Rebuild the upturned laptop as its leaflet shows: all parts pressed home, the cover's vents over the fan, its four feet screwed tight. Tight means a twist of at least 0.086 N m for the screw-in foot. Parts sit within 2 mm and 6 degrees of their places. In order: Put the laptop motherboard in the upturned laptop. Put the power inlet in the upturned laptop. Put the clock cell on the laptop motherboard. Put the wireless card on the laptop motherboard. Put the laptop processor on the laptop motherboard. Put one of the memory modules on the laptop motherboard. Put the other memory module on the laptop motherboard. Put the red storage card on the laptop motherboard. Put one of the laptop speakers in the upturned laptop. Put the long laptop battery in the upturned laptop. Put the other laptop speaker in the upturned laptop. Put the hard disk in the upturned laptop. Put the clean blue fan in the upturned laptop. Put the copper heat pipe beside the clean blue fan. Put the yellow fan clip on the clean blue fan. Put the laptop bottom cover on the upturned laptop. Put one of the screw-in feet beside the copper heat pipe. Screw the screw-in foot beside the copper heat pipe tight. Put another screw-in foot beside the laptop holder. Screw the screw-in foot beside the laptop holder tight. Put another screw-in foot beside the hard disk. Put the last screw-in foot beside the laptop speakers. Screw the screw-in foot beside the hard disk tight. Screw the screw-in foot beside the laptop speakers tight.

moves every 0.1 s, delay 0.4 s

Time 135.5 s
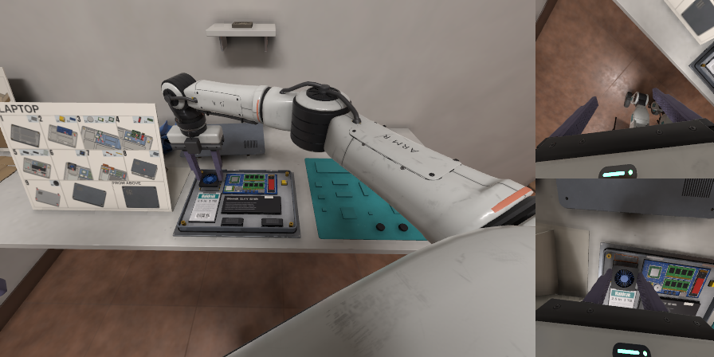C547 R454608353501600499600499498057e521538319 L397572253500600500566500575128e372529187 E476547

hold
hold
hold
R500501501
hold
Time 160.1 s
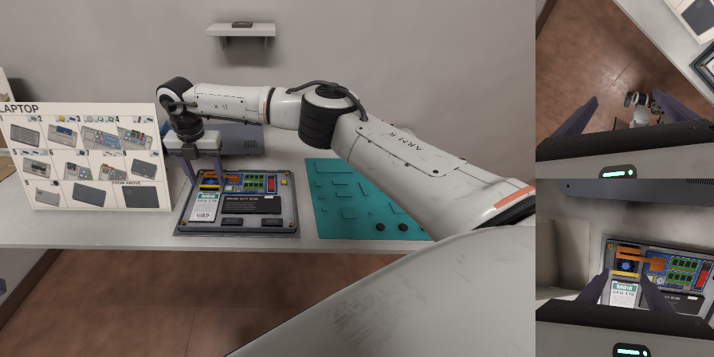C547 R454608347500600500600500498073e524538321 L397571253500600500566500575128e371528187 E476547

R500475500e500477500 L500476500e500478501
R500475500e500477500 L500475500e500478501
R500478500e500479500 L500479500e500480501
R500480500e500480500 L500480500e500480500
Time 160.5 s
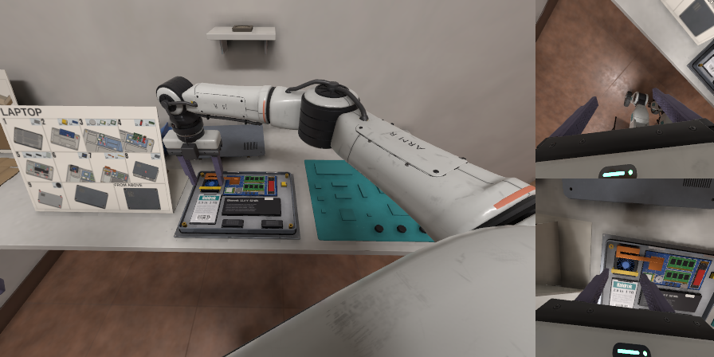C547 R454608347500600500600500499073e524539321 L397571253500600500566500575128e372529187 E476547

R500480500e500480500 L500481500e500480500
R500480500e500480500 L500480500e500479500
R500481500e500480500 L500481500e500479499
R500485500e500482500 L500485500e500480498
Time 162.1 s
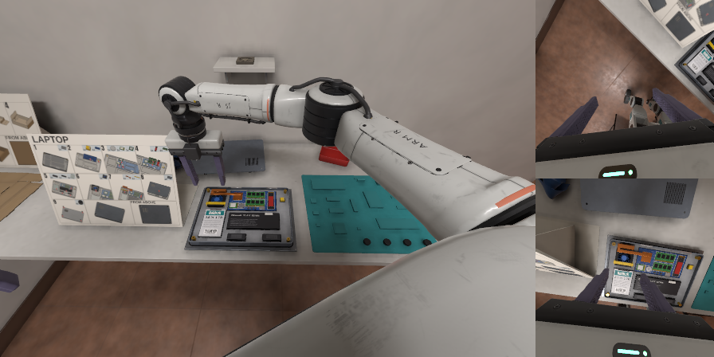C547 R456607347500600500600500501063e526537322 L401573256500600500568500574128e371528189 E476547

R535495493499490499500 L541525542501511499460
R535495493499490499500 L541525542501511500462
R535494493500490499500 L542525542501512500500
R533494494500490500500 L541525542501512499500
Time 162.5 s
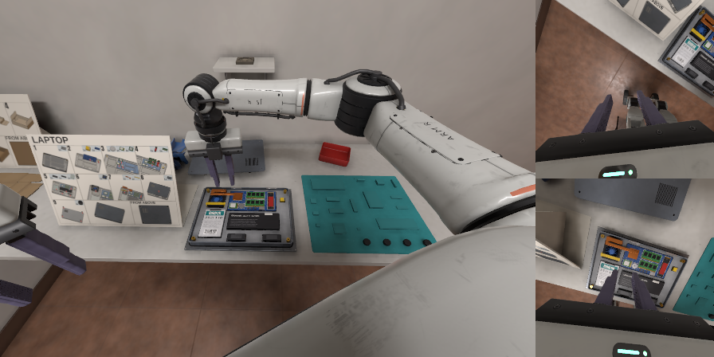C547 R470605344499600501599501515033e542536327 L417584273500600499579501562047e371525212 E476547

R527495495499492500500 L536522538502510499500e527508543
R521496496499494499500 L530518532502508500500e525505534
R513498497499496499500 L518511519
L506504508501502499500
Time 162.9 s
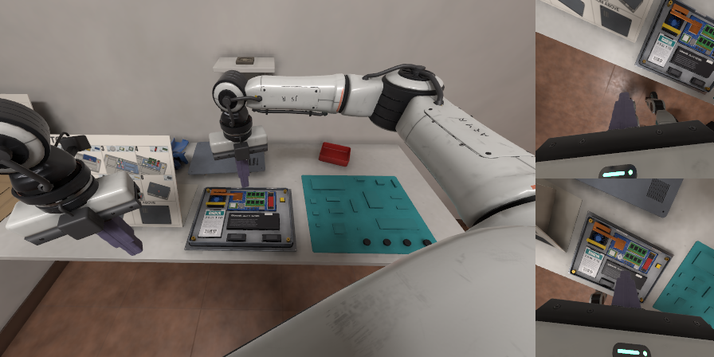C547 R485603341500600501595500530000e557534328 L436595291500600498588501547000e379527238 E476547

hold
hold
hold
B506500495
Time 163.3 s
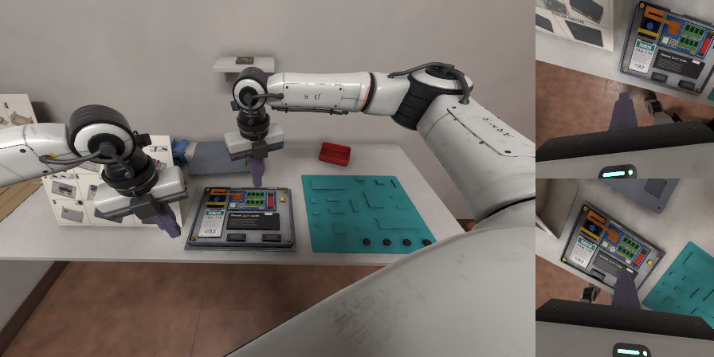C547 R493601340500600500593500538000e567534328 L446601302500600499592501538000e390530253 E476547

B518500484
R500501501500500500500 B532499471
L500501503 B544498461
R501501502 L501501502 B553498453
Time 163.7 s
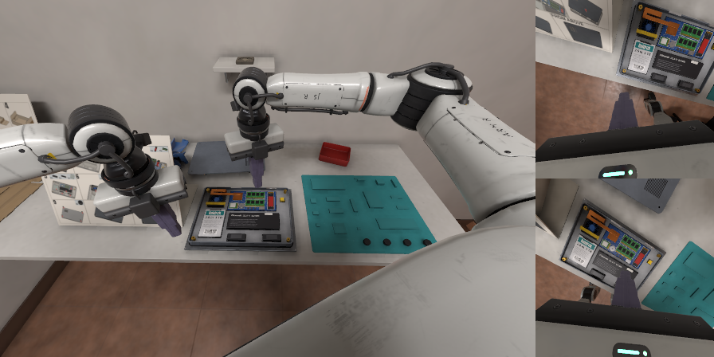C547 R493601340500600500593500538000e567534328 L446601302500600500593500538000e390530253 E476547

B559498449
B560497448
B556497450
R501500500 B549498456
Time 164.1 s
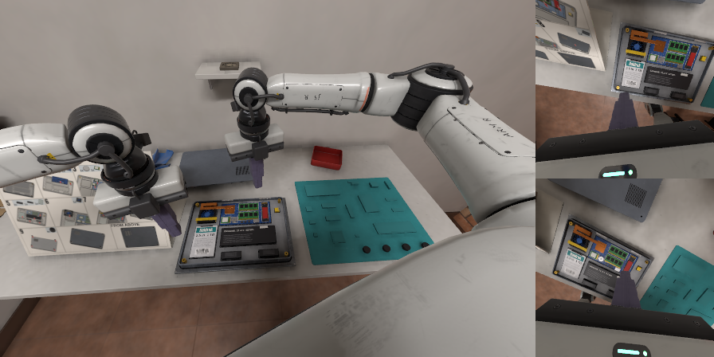C547 R493601340500600500593500538000e566534326 L446601303501600500593500538000e390530248 E476547

B539499465
B526499477
B511499489
R500498498 L500498498
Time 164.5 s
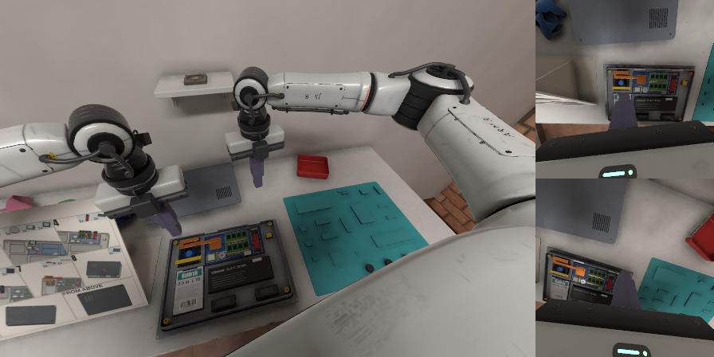C547 R493601339500600500593500538000e567534326 L447601302501600499593500538000e390530248 E476547

R499498498
hold
L500501501
hold
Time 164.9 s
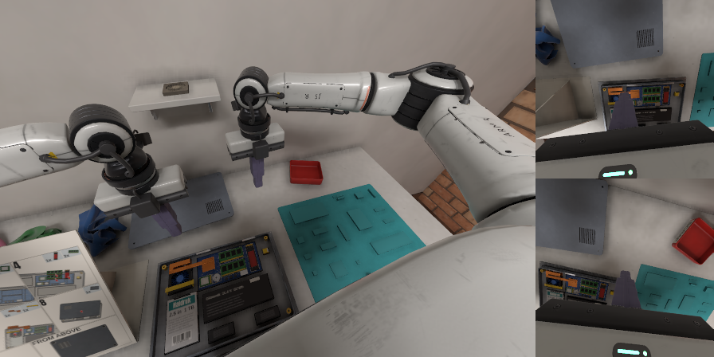C547 R493601339500600500593500538000e567534327 L447601302501600499593500538000e390530253 E476547

hold
hold
hold
R492502507 L483502508
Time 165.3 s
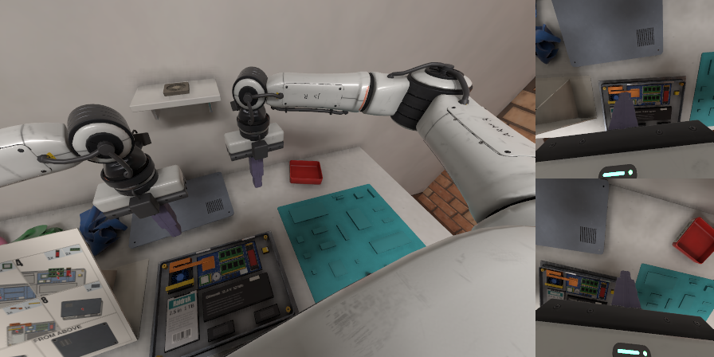C547 R493601340500600500593500538000e567534328 L446601302501600500593500538000e390530253 E476547

R484504514501500500500 L464504515501500500500
R477507519502500501500 L451506520502500500500
R474508523502500501500 L447507523502500501500
R473508525502500501500 L445507524
R469509525 L444507524502500501500
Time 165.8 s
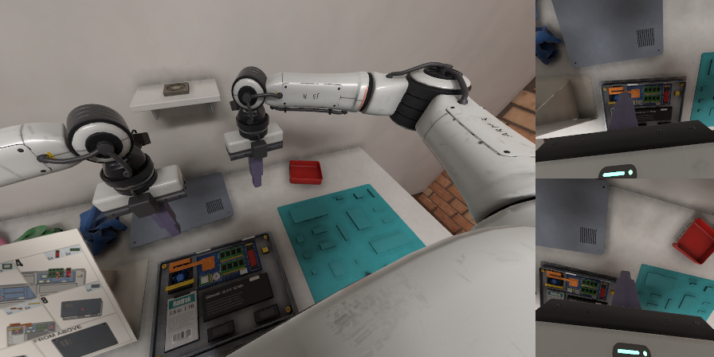C547 R491601341500600500593500538000e565534328 L444601304500600500593500538000e389530252 E476547

R468513523501498496500 L443508524503500501500
R469513522502497495500 L443508524
R478522518502498494500 L445509523502500501500
R482531513502497495500 L448514524502501502500
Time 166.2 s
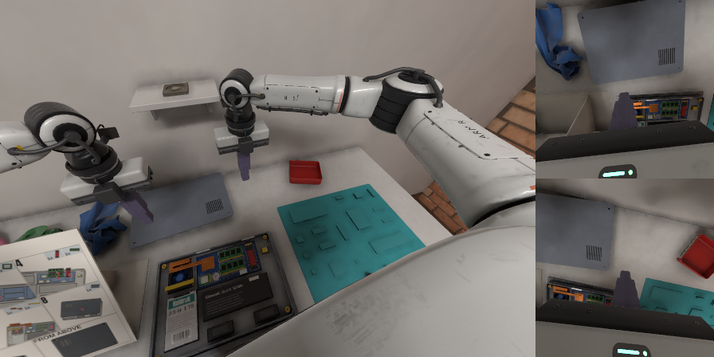C547 R481604351495600503594503535000e556536329 L421604313500600502593500538000e384533247 E476547

R498501504501501499500 L508502497499500500500
R494500503501501502500
L513496495
hold
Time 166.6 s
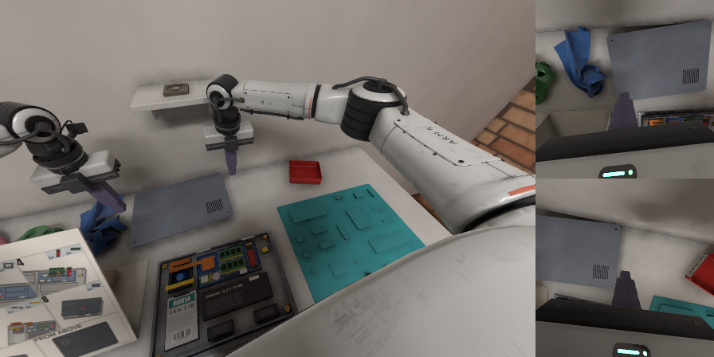C547 R470609360491600505594507535000e544539328 L397607324499600504593499538000e383535248 E476547

R498500502
R500501499500500500500 L500501501
R501501496
R504501494
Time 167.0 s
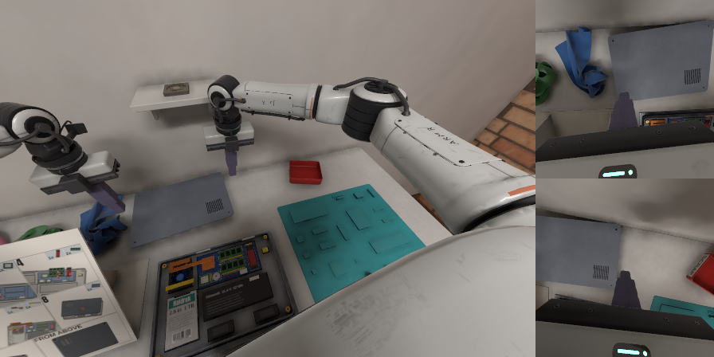C547 R471609360491599505594506534000e545539328 L399607322499600504593499538000e383535247 E476547

R505500493
hold
hold
hold
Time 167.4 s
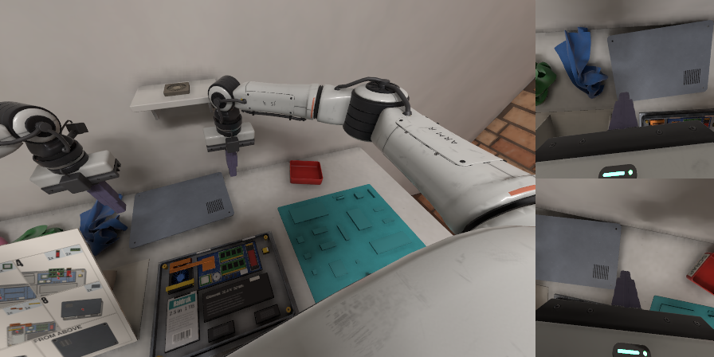C547 R472610358492600505594506534000e547539327 L400607322500600504593499538000e384535246 E476547

hold
R504503493 L494502502
R507507486 L487504505
R510512481502500500500 L483506508501500500500
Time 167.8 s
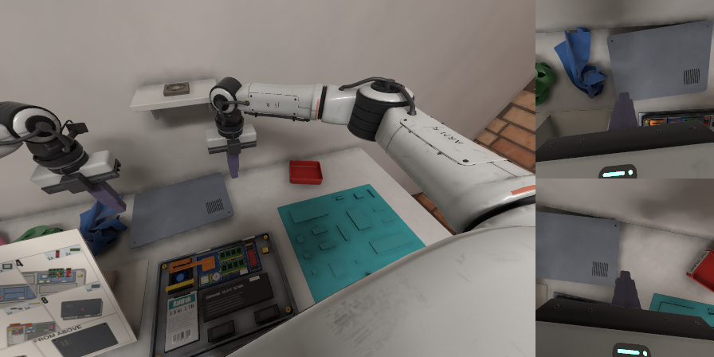C547 R473610357492600505594506534000e549539328 L400607322499600504593499538000e384535246 E476547

R510517480505500500500 L481508509
R506523485507499500500 L479511509501500501500
R500527494508498501500 L479514509
R494529507509499500500 L482519508501500501500
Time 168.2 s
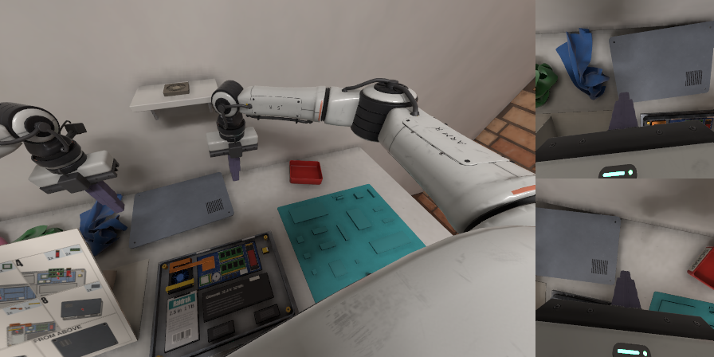C547 R474611354492600505594506534000e551540328 L397608323500600503593499538000e385536247 E476547

R487529516508499500500 L485522507
R482523524506499500500 L488524505501500501500
R482517529 L492525503
R484510525 L496524502501500501500
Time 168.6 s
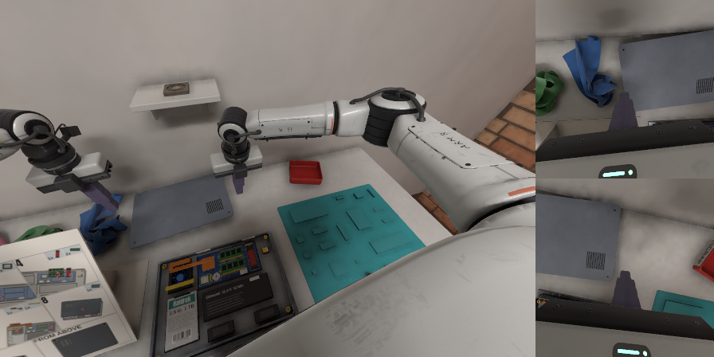C547 R476621348491598515593503536000e556543328 L388613327499600505593499537000e386538249 E476547

R488505517 L498522502
R493502510501500501500 L499518500
R496501505 L499514500
L500508500
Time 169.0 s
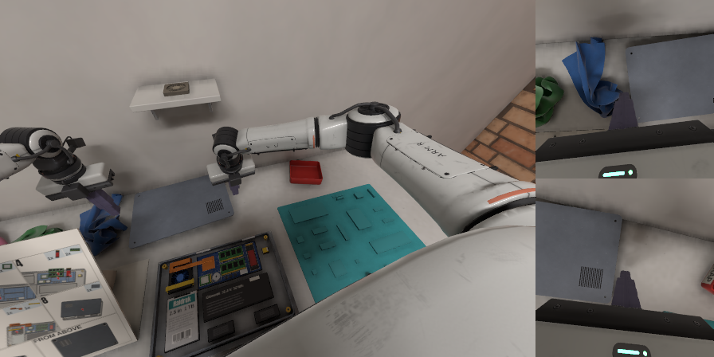C547 R470631358491597524593499537000e547549327 L383623329498600505593499537000e389544252 E476547

hold
L500500500
hold
hold
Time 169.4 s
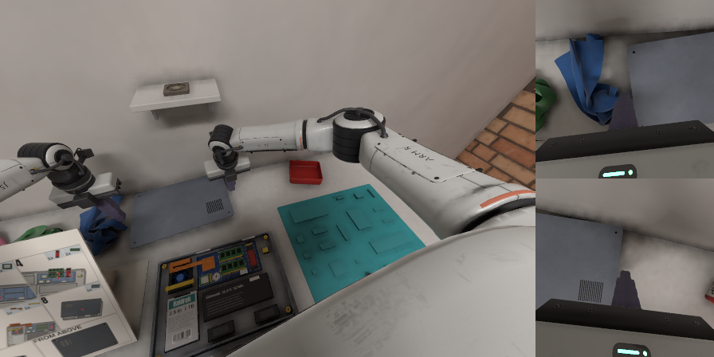C547 R466633363491597524593500537000e542550325 L382631330498600506593500537000e390548252 E476547

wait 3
R499505500 L502504500
R498509499 L503508501
R498510499 L502510501
R499507500 L501508501
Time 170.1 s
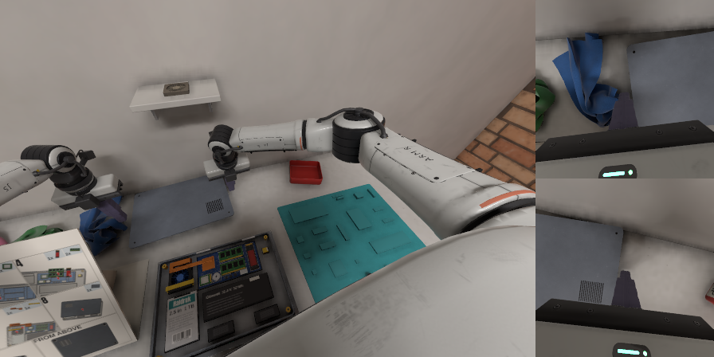C547 R466633363490597524593500537000e543550325 L383632330498600506593500537000e390548253 E476547

R499505500 L501505500
R498503499 L501503500
R497502498 L503502501
R495501498 L505501502
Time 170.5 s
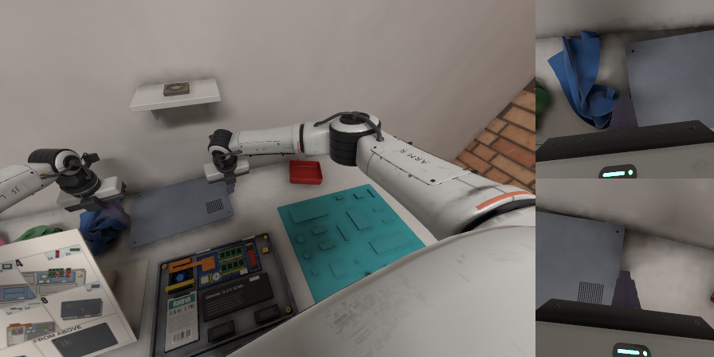C547 R465636363490597524593500537000e541552325 L383635330498600506593500537000e391549253 E476547

R494500498 L506500502
R493500497 L507500503501501500500
R493500496
hold
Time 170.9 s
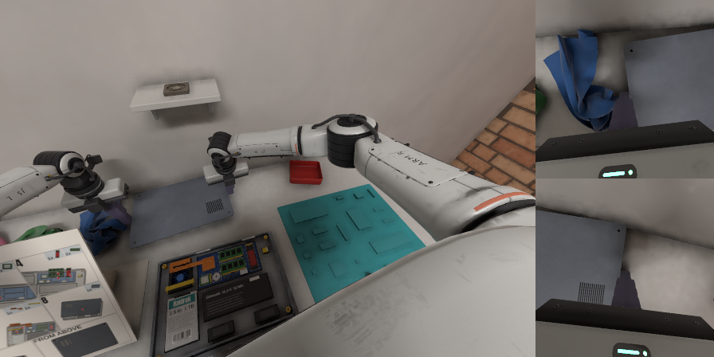C547 R464637362491597524593500537000e540552325 L385636330498600506593500537000e392550254 E476547

hold
R493493496 L508493503
R495487496 L509487503
R504487497 L518487504501500498500
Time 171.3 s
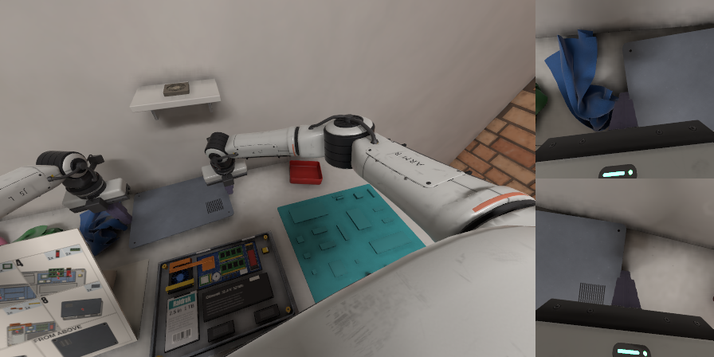C547 R464637362492597525593498536000e539552324 L384636330496600506593501537000e392550254 E476547

R515492497 L530492504
R526494498499499502500 L541495503
R533493498499498502500 L548494503
R536493497 L552493502501500498500
R538493496e542491501 L554492500
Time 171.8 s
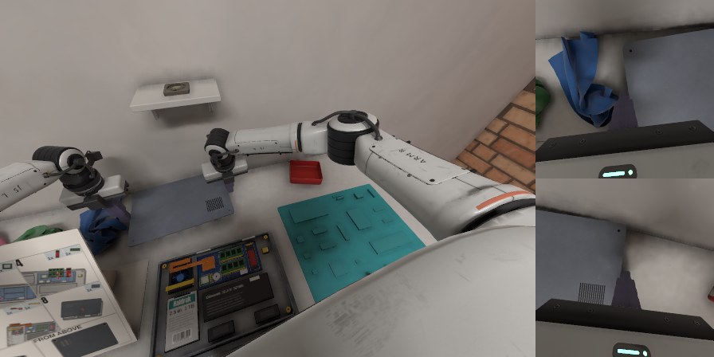C547 R466634362492597525593498536000e541551325 L386633330496600506593502538000e391548253 E476547

R538492494 L554492498
R538491492499498502500 L553492496501500497500
R537492488 L553492492
R536491484 L551492488
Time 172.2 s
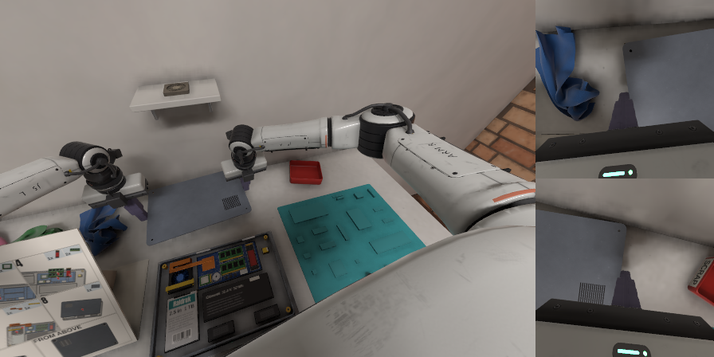C547 R482632363492597525593498537000e558548327 L402631330495600506592502539000e392547254 E476547

R532492477 L548492482
R528493471499498502500 L544493475501500498500
R524494465 L540494469
R520495461 L536495465501500497500e494495495
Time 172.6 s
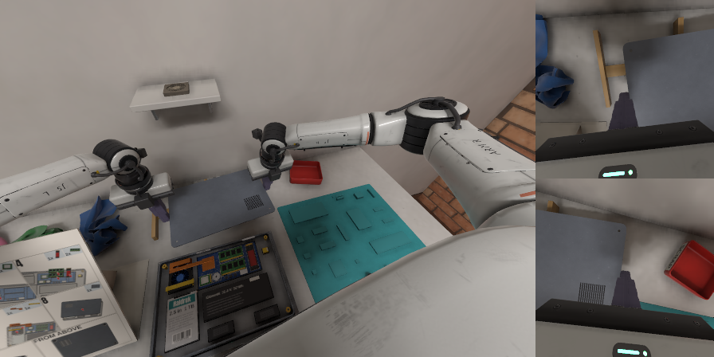C547 R501629360491596525592498538000e577545325 L422628327495600506592502540000e394545257 E476547

R515497460e523495487 L531496464
R511497462498498501500 L527496466
R507497468 L523497473501500497500
R504498474 L519498480
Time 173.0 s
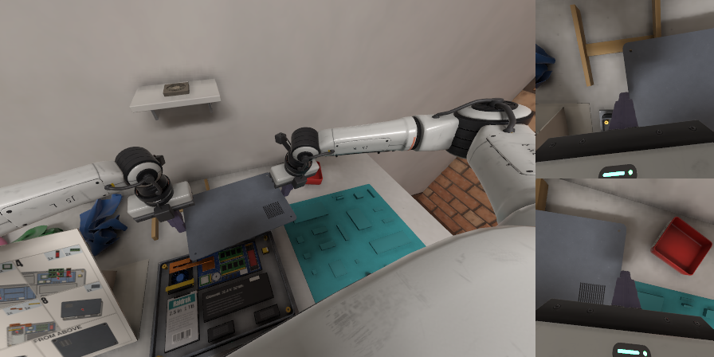C547 R517627350491596525592498539000e594543319 L438626316494600506591503540000e393544256 E476547

R499499484 L514498491
R495499492 L510498499
hold
hold
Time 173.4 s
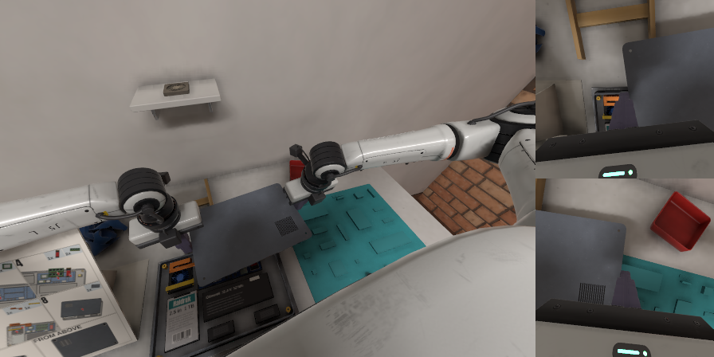C547 R525626336492596525592498540000e603542313 L446625301494600506591503541000e391543254 E476547

R493498496499499503500 B500500501
B496500510
B489500526
R491498496 L507498502 B481499543
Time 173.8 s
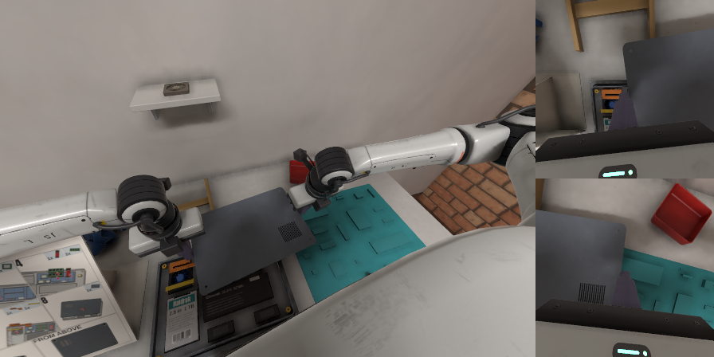C547 R527626333492597525592497540000e605542312 L448625298495600505591503541000e390543253 E476547

B475499556
L507498502 B472499562
B472498563
B475498557
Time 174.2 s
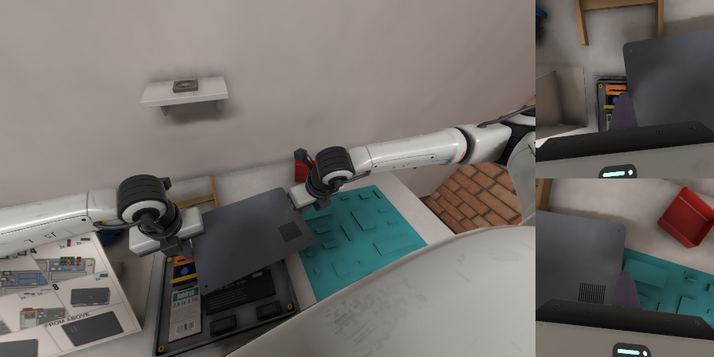C547 R527626332492597524592498540000e606542311 L448625297495600505591503541000e391543256 E476547

B480499546
B487500530
L508498504 B495500513
R494499497 L509498504
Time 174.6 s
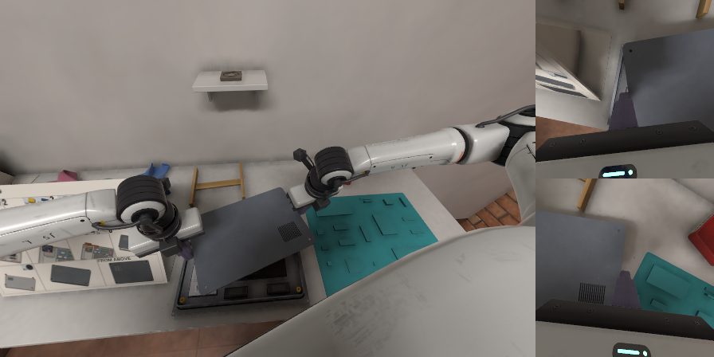C547 R526626333492597524592498540000e606542311 L448625298495600506591503541000e390543257 E476547

hold
hold
hold
hold
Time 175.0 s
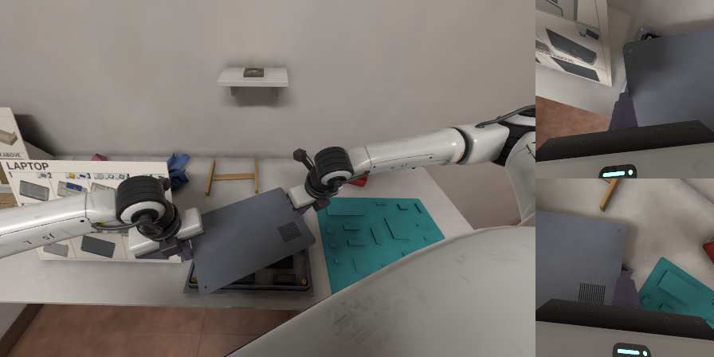C547 R526626333492597525592498540000e605542312 L448625298495600506591502541000e390543253 E476547

hold
R488499509499487503500 L519499488501490497500
R483499520499476502500 L531500472501478497500
R479499523499472503500 L538500468502474497500
R475501520499472503500 L540499470502474497500
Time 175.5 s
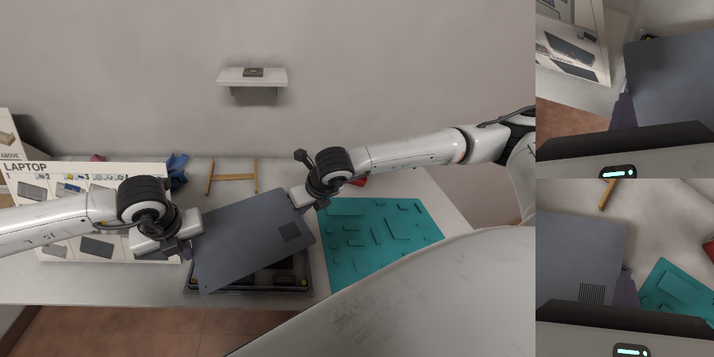C547 R527626333492597524592498540000e605542312 L448625298495600505591503541000e390543253 E476547

R472501517499472503500 L543500473502474497500
R470502513499472503500 L544501477502473497500
R468503509499472503500 L546502481502473497500
R469504505499473502500e477501513 L545502485502475498500
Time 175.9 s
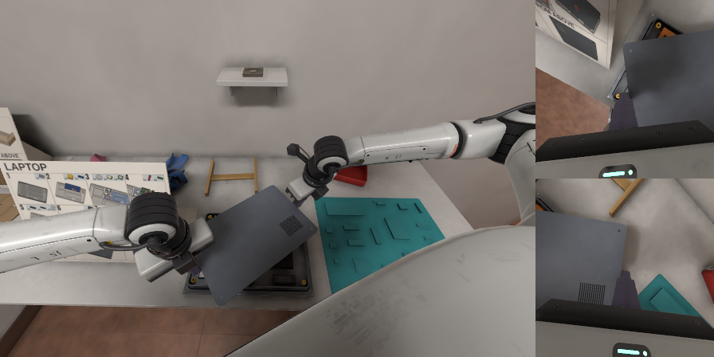C547 R523626341486597521578498562000e604541313 L456626287493600504577503564000e393545256 E476547

R477508499499480502500e483501509 L536506492502481498500
R487512494499488502500 L525509498503488497500
R493512492498494502500 L514510502
R495510492 L507508505
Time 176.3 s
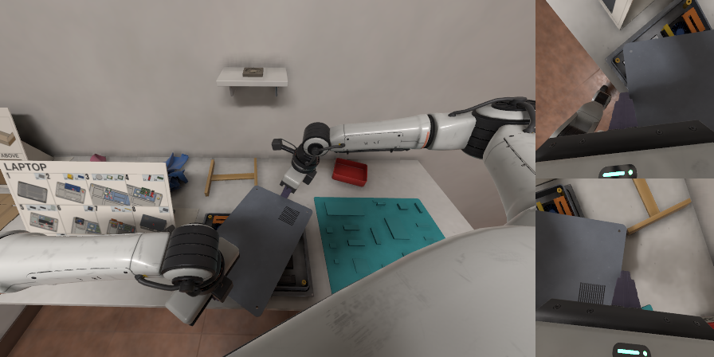C547 R513627350479597513547498588000e596542318 L473627274492600502546502589000e404552264 E476547

R496506492 L503504507
hold
hold
R497503492498499501500 L502501508
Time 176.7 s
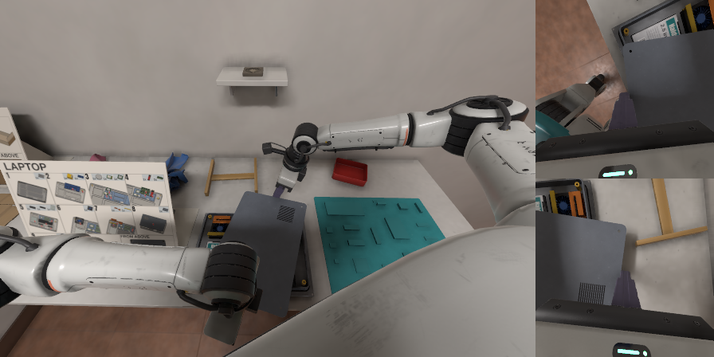C547 R508631352476597509529498596000e591543320 L484631269492600500528502596000e414559268 E476547

R497506492 L502504508
R497506492 L502504508
R497505492 L501503507
R498503494 L501501505
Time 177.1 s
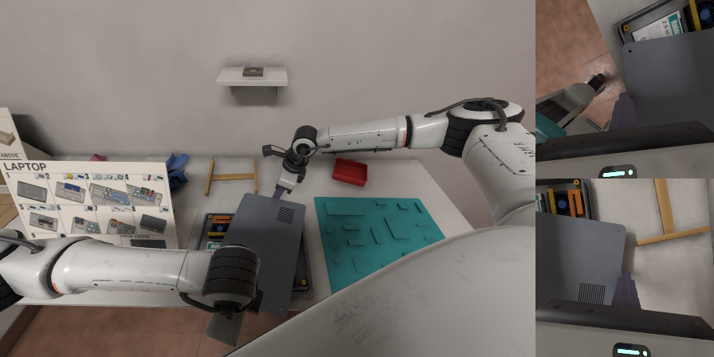C547 R508633352476597509529498596000e590543321 L484632269492600500528502596000e414559267 E476547

R499502497 L500500502502499499500
R500500501 L499500499
R501497504 L498497496
R501485505 L498485495
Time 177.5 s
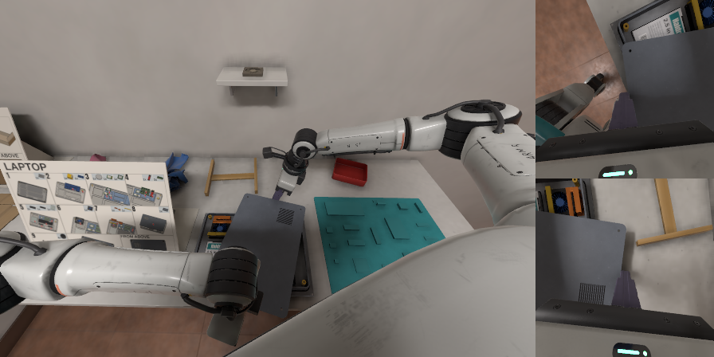C547 R507635352476597509529498596000e590544320 L484634269493600501528501596000e414560267 E476547

R501475504 L499475496
R501481502 L500481497
R501493501
hold
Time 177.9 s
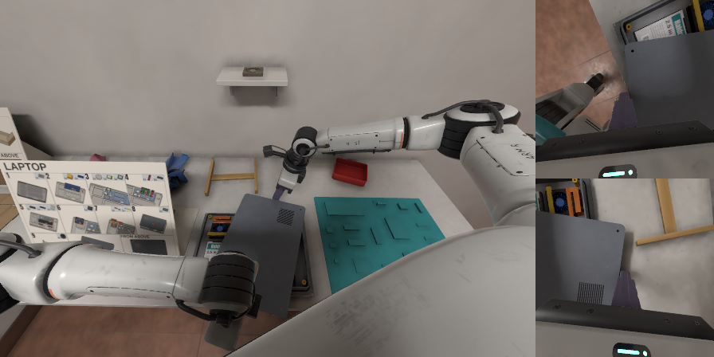C547 R508634353475597507528500596000e590544321 L483633268493600502527500596000e413560267 E476547

hold
R506493485499515497500 L494495517500516499500
R512487469498532495500 L488490534499533499500
R516490459497541494500 L484492545499541499500e484469498
